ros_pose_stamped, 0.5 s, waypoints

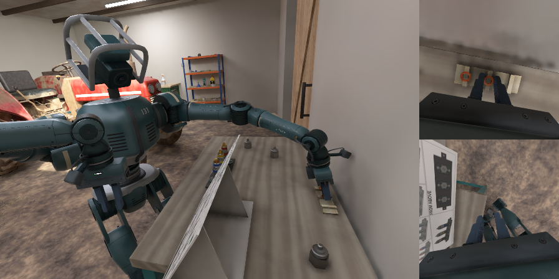R 323 -177 172, 0 0 -100, -57 -82 0, 25. L 664 401 27, 23 13 -96, 48 -88 0, 21. Base. Camera 827 -284 495, -68 64 -35, 70 70 -9
right_pose: {position: {x: 0.3226, y: -0.1771, z: 0.1721}, orientation: {x: -0.954, y: 0.300, z: -0.001, w: 0.001}}
right_gripper: {position: 0.0248}
left_pose: {position: {x: 0.6640, y: 0.4014, z: 0.0267}, orientation: {x: -0.960, y: -0.247, z: -0.128, w: 0.033}}
left_gripper: {position: 0.0215}
base: {forward: 0.0000, left: 0.0000, turn_left: 0.000}

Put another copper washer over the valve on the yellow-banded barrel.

right_pose: {position: {x: 0.3226, y: -0.1771, z: 0.1723}, orientation: {x: -0.954, y: 0.300, z: -0.001, w: 0.001}}
left_pose: {position: {x: 0.6558, y: 0.4081, z: 0.0557}, orientation: {x: -0.947, y: -0.292, z: -0.126, w: 0.039}}
left_gripper: {position: 0.0172}
